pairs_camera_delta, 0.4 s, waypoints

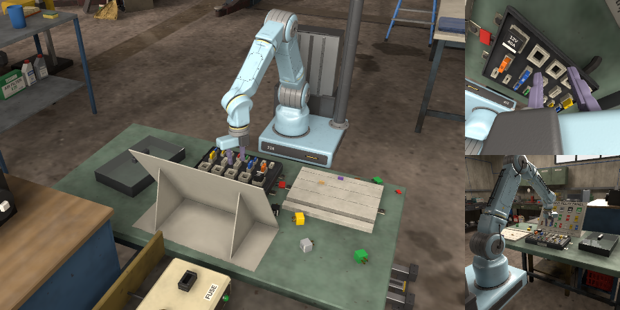R 29 8 1474, 7 89 44, -89 26 -37, 36. Base. Camera 941, -1 -83 -56

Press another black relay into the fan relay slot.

position x=+82 y=+73 z=-77 rotation rx=+13.2 ry=+14.8 rz=+15.0 | base forward=+0 left=+0 turn_left=+0.0
